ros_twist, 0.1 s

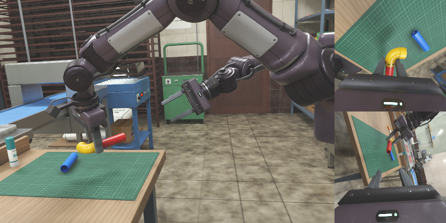R 485 307 147, 37 84 -39, 45 20 87, 50. L 505 552 87, 18 -15 -97, 98 7 17, 29. Camera -213 796 340, 80 -55 -22, -58 -81 -6

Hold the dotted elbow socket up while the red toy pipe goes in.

right_twist: {linear: {x: 0.000, y: 0.000, z: 0.000}, angular: {x: 0.00, y: 0.00, z: 0.00}}
right_gripper: {position: 0.050}
left_twist: {linear: {x: 0.006, y: 0.216, z: -0.056}, angular: {x: 0.21, y: 0.17, z: -0.05}}
left_gripper: {position: 0.000}
